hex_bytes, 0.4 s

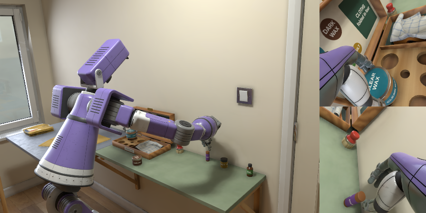R 243 637 1493, 17 97 17, -28 -12 95, 34, tips 15 22 124, 23 71 126, 6 71 125, -10 40 66. L -255 638 1870, -1 100 -1, -100 0 8, 70, tips 15 -10 124, 24 -96 127, 6 -95 125, -10 -43 56. Base. Camera 730, -2 24 97, 100 6 0

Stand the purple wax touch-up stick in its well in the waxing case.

800800800800800800A4F8008008008008008008008008008008008007CC7EA8478008008006BD8217FB801800800800800800800800800800800800800
